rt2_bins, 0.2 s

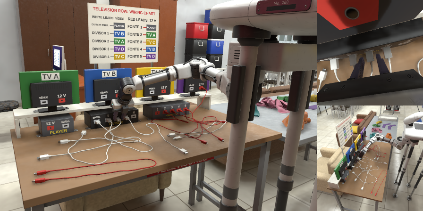R 847 237 54, 51 -1 -86, -1 -100 0, 35. Base. Camera -399 771 467, 82 -52 -25, -53 -85 3

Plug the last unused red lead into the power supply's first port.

0 107 129 143 128 128 128 193 128 128 128
